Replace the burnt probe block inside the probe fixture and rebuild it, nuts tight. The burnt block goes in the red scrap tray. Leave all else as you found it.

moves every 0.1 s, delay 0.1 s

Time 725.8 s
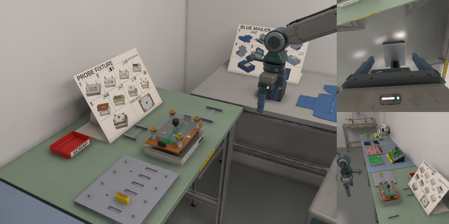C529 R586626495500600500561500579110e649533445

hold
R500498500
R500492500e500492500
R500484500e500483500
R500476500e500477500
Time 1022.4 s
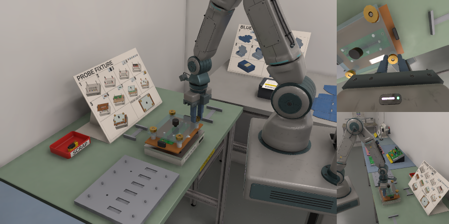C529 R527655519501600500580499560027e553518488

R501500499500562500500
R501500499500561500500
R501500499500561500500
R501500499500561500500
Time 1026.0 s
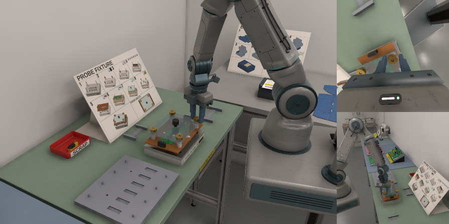C529 R527655519501600501569500428029e544520477

hold
R501500499500505500500
R501500499500525500500
R501500499500548500490
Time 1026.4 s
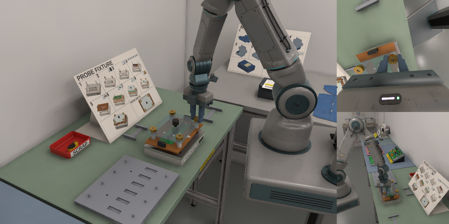C529 R527655519501600501570500428027e544521476

R501500499500562500500
R501500499500565500500
R501500499501564500500
R501500500501564500490
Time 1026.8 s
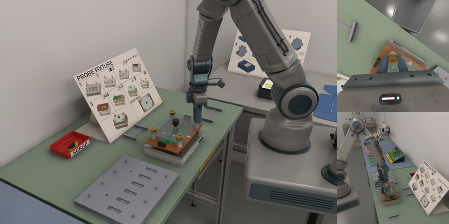C529 R527655519501600500504500400026e539523471

R500501500501565500490
R500501500501562500490
R500501501501550500490
R501501501501534500490
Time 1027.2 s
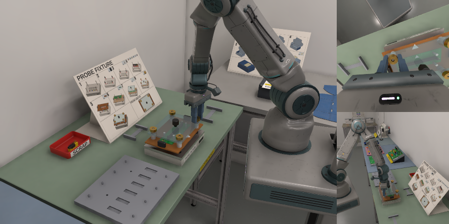C529 R527655518501600500426501433026e532528462

R501501501501518500490
R501500501500507500490
hold
hold
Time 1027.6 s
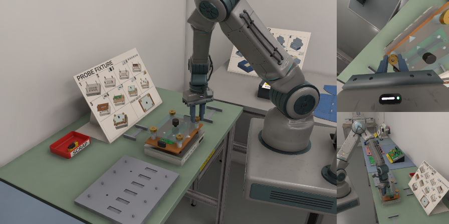C529 R527655518501600500409501458027e530530460

hold
hold
R501500501501501499515
hold
hold
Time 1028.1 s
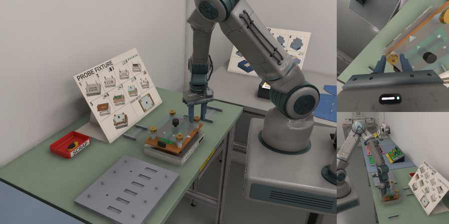C529 R527655518501600500409501459042e530530460

hold
R500495500
R500485500
R503473498
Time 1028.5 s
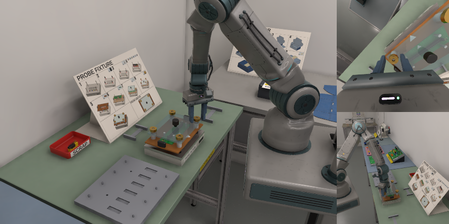C529 R527653518502600501409502460042e531529458

R508463494e527482477
R517457487e527487461
R527454479e522498444
R531455475e520504439
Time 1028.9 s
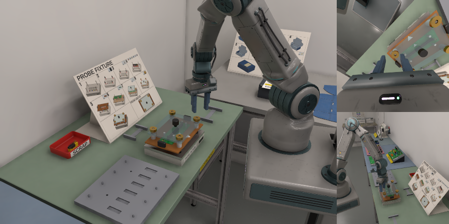C529 R531640516501600501409501460042e539524449

R530459475e516511443
R525467480e509515454
R517477486
R509488492
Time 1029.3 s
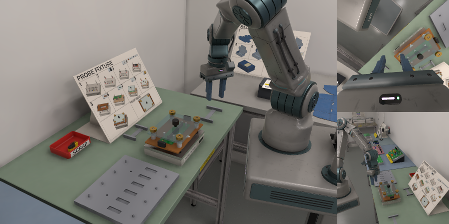C529 R542623506500600501409501460042e547527426

R504495498
hold
R500500500
hold
